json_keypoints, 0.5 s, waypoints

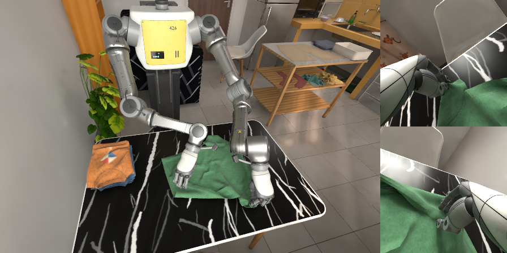R 692 -3 752, 8 -7 -99, 76 -64 10, 24, tips 15 31 134, 25 70 135, 6 70 135, -11 71 131. L 838 239 769, 0 1 -100, -100 0 0, 0, tips 19 -54 131, 29 -61 138, 5 -44 129, -11 -50 131. Base. Camera 1094 -113 1461, -71 20 -67, 23 97 4
{"right": {"points": [682.8, 5.5, 871.0, 675.3, 11.0, 749.4, 708.4, -17.1, 753.9], "thumb": [15.3, 30.6, 133.7], "index": [24.9, 70.3, 135.3], "middle": [6.3, 70.5, 135.1], "ring": [-11.5, 71.3, 131.3]}, "left": {"points": [838.8, 238.4, 888.7, 828.3, 239.0, 768.7, 848.3, 238.9, 768.6], "thumb": [19.4, -54.2, 131.3], "index": [28.6, -61.3, 137.6], "middle": [4.9, -43.5, 129.0], "ring": [-11.4, -50.5, 131.1]}, "base": [0.0, 0.0, 0.000]}

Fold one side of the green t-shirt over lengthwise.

{"right": {"points": [683.0, 5.9, 868.9, 681.0, 6.7, 748.0, 703.1, -12.0, 751.0], "thumb": [15.7, 35.9, 133.8], "index": [25.0, 60.7, 135.4], "middle": [6.3, 60.6, 135.2], "ring": [-11.5, 61.0, 131.3]}, "left": {"points": [838.9, 238.1, 888.7, 828.4, 238.7, 768.7, 848.4, 238.7, 768.6], "thumb": [23.4, -87.8, 108.8], "index": [18.5, -29.0, 121.7], "middle": [5.8, -42.6, 128.5], "ring": [-11.3, -52.2, 131.4]}}
